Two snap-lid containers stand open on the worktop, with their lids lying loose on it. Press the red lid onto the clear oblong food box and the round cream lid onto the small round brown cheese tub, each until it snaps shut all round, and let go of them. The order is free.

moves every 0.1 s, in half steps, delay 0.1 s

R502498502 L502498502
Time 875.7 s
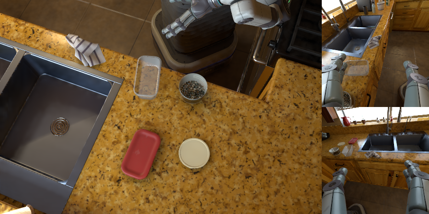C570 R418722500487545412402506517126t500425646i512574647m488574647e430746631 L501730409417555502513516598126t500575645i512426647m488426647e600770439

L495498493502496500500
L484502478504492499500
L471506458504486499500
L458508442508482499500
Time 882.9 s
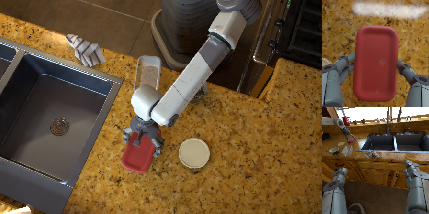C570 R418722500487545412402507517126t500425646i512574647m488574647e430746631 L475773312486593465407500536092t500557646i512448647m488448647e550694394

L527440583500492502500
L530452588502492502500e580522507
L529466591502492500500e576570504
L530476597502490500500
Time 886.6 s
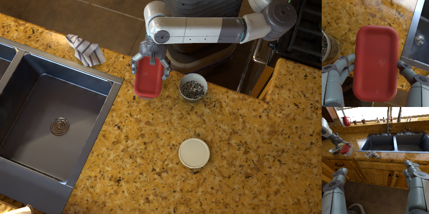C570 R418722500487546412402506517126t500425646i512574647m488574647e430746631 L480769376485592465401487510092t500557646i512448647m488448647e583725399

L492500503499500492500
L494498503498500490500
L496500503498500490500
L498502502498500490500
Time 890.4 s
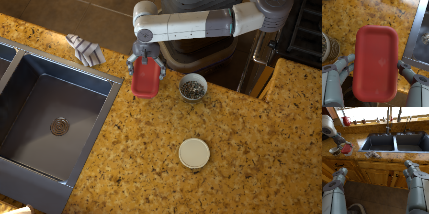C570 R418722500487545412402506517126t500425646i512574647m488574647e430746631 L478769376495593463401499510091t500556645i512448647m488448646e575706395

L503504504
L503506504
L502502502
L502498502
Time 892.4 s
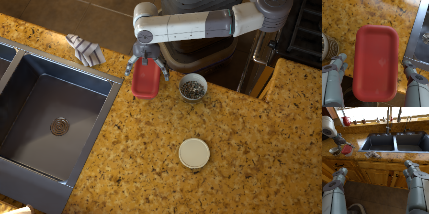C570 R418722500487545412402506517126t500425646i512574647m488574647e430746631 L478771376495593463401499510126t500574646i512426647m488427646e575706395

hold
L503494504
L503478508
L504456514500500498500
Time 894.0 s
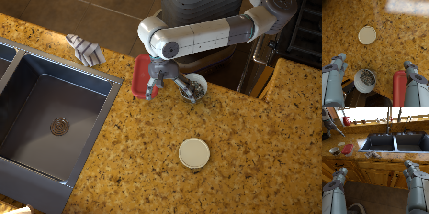C570 R418722500487545412402506517126t500425646i512574647m488574647e430746631 L502746339515590459403521511126t500575646i512426647m488426646e579716396

L556540416506504515500e510576513
L554542420507504517500e510556513
L554540422507504517500e506538509
L550536429506504515500
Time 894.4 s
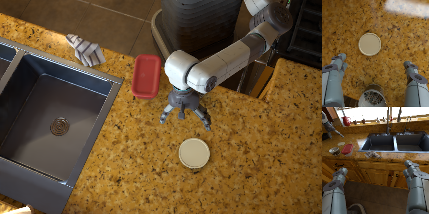C570 R418722500487545412402506517126t500425646i512574647m488574647e430746631 L512755322504593465402510515126t500575646i512426647m488426646e580728399

L538526443504504512500
L526516461501504508500
L515508479501502506500
L509502491
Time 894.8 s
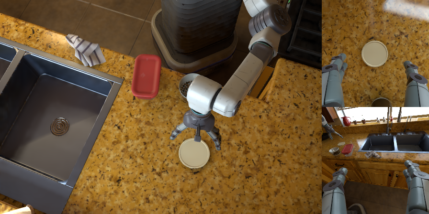C570 R418722500487545412402506517126t500425646i512574647m488574647e430746631 L520761310495595469402501518126t500575646i512426647m488426646e580731399

hold
L502496502
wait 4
L501496506
hold
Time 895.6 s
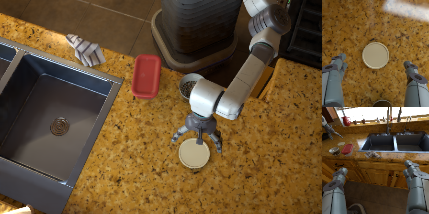C570 R418722500487545412402506517126t500425646i512574647m488574647e430746631 L520762310495595468402500518126t500575646i512426647m488426646e580731399

L501496506
hold
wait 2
L500510500506500499500
L497524496512500498500
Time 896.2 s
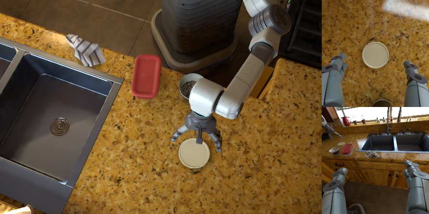C570 R418722500487545412402506517126t500425646i512574647m488574647e430746631 L520762310495595468402500518126t500575646i512426647m488426646e580731399

L499530494516500497500
L501532494516500497500e470480487
L505532493516500497500
L503534493518500497500
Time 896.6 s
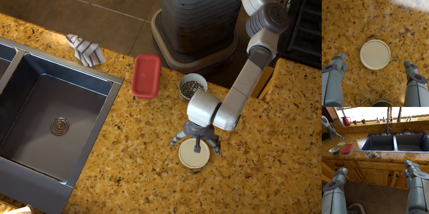C570 R418722500487545412402506517126t500425646i512574647m488574647e430746631 L519769308497598479402501518126t500575646i512426647m488426646e576725397

L501536494518500497500
L495540497516500497500
L498540498514500498500
L500532500512500496500
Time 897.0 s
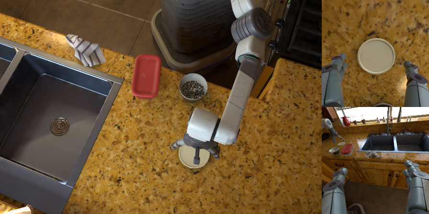C570 R418722500487546412402506517126t500425646i512574647m488574647e430746631 L519778307498600493402500518126t500575646i512426647m488426646e564729394

L500522502508500497500
L500512502504500499500
L503506504502500500500
L501502504
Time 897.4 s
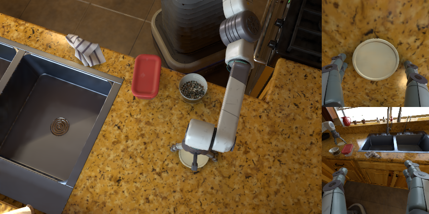C570 R418722500487545412402506517126t500425646i512574647m488574647e430746631 L519784306500600500402500518126t500575646i512426647m488426646e556729394

hold
L501500504
Li500501500
Lt500499500i500502500m500502501
Lt500495500i500506500m500506500
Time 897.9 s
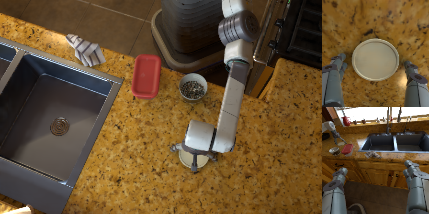C570 R418722500487545412402506517126t500425646i512574647m488574647e430746631 L519784306500600500402500518126t500575646i512425646m488426646e555728394

hold
Lt500494500i500506500m500506500
Lt500495500i500506500m500506500
Lt500494501i500507501m500507501
Li500507501m500507501
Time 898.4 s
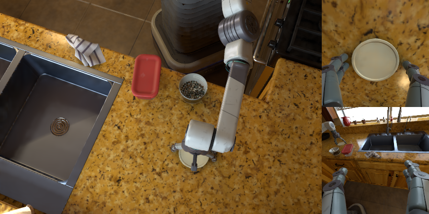C570 R418722501487545412402506517126t500425646i512574647m488574647e430746631 L519784306500600500402500518121t500570645i512432646m488432646e555728394

Lt500495501i500507501m500507501
Li500507501m500507501
Lt500495501i500507501m500507501
Li500507501m500507501
Lt500495500
Lt500495500i500506500m500507500
Lt500495500i500506500
Lt500495501i500506501m500507501
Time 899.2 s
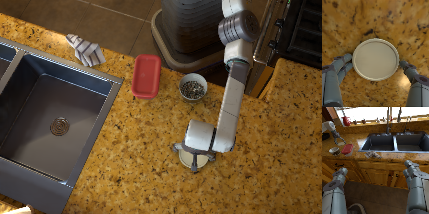C570 R418722501487545412402506517126t500425646i512574647m488574647e430746631 L519784306500600500402501518108t500565645i512439646m488439646e555728394

Lt500500501i500507501m500502501
Lt500496501i500505501m500506501
Lt500489502i500510501m500510501
Lt500482502i500514501m500515501
L501488506496500501500t500481502i500515501m500516501
L504470512490500502500t500481501i500516501m500516501
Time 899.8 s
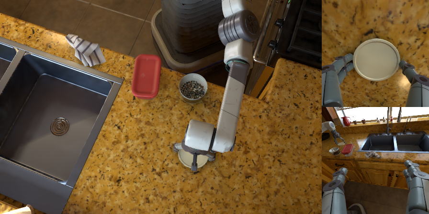C570 R418722501487545412402506517126t500425646i512574647m488574647e430746631 L519784306500600500402501518103t500563646i512443646m488443646e555728394

L507460517488500504500
L506464523492500503500
L504472526494500503500t500481502
L504476526494500503500
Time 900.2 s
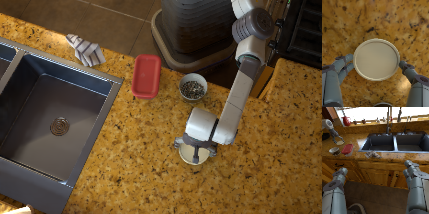C570 R418722501487545412402506517126t500425646i512574647m488574647e430746631 L519777309499600493402501518103t500563645i512443646m488443646e566728395

L504476526496500501500
L504476524496502501500
L502476526496502503500e532484507
L503476534494502503500e532504509
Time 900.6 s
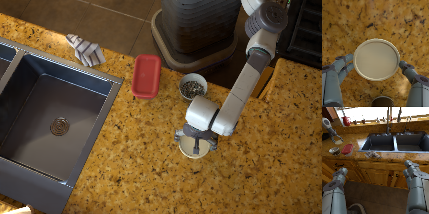C570 R418722500487545412402506517126t500425646i512574647m488574647e430746631 L520773314499599489402501519103t500563645i512443646m488443646e575723396

L504476538494502501500
L506474538494500501500
L506472538494500503500
L506474538494500501500
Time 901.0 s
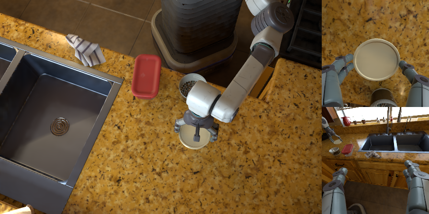C570 R418722501487545412402506517126t500425646i512574647m488574647e430746631 L520768321497599484402500520103t500563645i512443646m488443646e582728399

L507470556494502501500
L507462582492504501500
L510464602490504502500e540546538
L511470610492504501500e553522540
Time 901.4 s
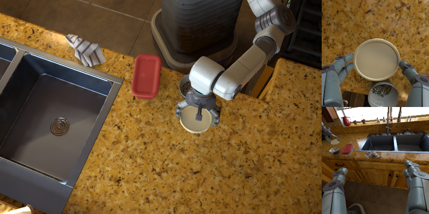C570 R418722500487546412402506517126t500425646i512574647m488574647e430746631 L521762334495597478402500522103t500563645i512443646m488443646e588739405

L511482610496504501500e559500537
L510492612498504500500e559490537
L507498608e556484536
L506498602500504500500e548482533
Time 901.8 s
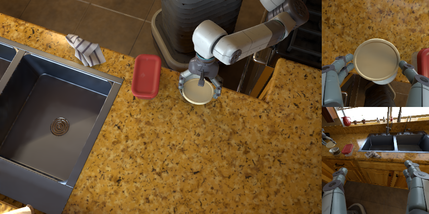C570 R418722501487545412402506517126t500425646i512574647m488574647e430746631 L524759361494596473403500524103t500563645i512443646m488443646e603741417

L506498588e537492529
L505498568e519502519
L503498544502502502500e510506513
L502498524
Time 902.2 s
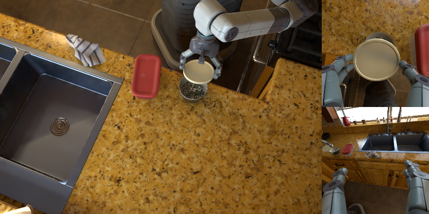C570 R418722501487545412402506517126t500425646i512574647m488574647e430746631 L525759375493596473403500526103t500563645i512443646m488443646e609741422

L502498512
L501498506
hold
hold
hold
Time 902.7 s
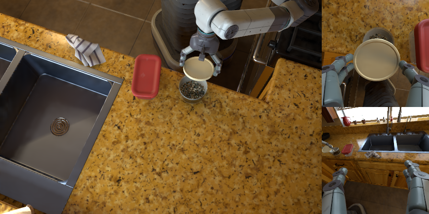C570 R418722500487545412402506517126t500425646i512574647m488574647e430746631 L525759376492596473403500526103t500563645i512443646m488443646e609741422

hold
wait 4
L495502493502500498500
L489508482506500497500
L485514470508502497500
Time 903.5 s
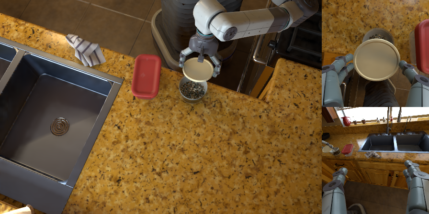C570 R418722501487545412402506517126t500425646i512574647m488574647e430746631 L524760374494597476403500526103t500563645i512443646m488443646e608740420

L486516466510502498500
L489514471508500499500
L495510481506500499500
L498512488506500499500
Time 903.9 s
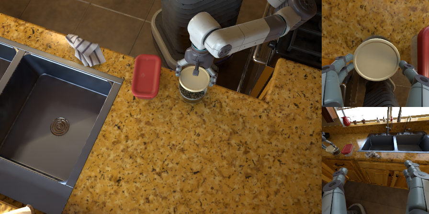C570 R418722500487546412402506517126t500425646i512574647m488574647e430746631 L521764368495598481404500527103t500563645i512443646m488443646e605737416

L499518494506500497500
L499516496506500497500
L499508496506500499500
L497502494
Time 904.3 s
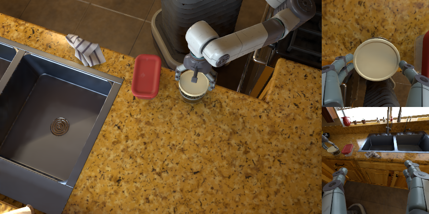C570 R418722501487545412402506517126t500425646i512574647m488574647e430746631 L521768366497599486404501527103t500563645i512443646m488443646e604736414

L497498492502500500500
L499498494504500499500
L499500496506500499500
L499500496508500497500
